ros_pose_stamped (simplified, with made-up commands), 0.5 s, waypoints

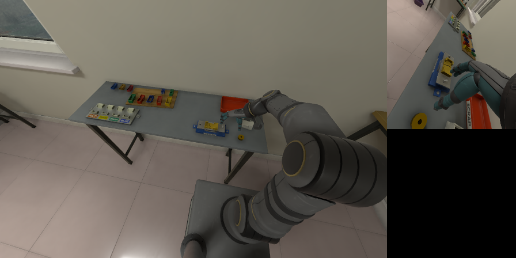R 423 66 82, 0 -1 -100, 33 94 -1, 77, tips 13 -5 105, 20 84 105, 5 84 105. Base. Camera 11 172 576, 58 11 -81, 19 -98 0
pose: {position: {x: 0.4227, y: 0.0664, z: 0.0818}, orientation: {x: 0.170, y: 0.986, z: -0.004, w: 0.000}}
gripper: {position: 0.0766}
thumb: {thumb_x: 0.0127, thumb_y: -0.0050, thumb_z: 0.1046}
index: {index_x: 0.0203, index_y: 0.0840, index_z: 0.1051}
middle: {middle_x: 0.0053, middle_y: 0.0843, middle_z: 0.1048}
base: {forward: 0.0000, left: 0.0000, turn_left: 0.000}

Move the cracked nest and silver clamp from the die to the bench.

pose: {position: {x: 0.4408, y: 0.1565, z: 0.0644}, orientation: {x: 0.004, y: 1.000, z: -0.002, w: -0.002}}
gripper: {position: 0.0777}
thumb: {thumb_x: 0.0128, thumb_y: -0.0058, thumb_z: 0.1043}
index: {index_x: 0.0202, index_y: 0.0841, index_z: 0.1049}
middle: {middle_x: 0.0052, middle_y: 0.0848, middle_z: 0.1047}
base: {forward: 0.0000, left: 0.0000, turn_left: 0.001}
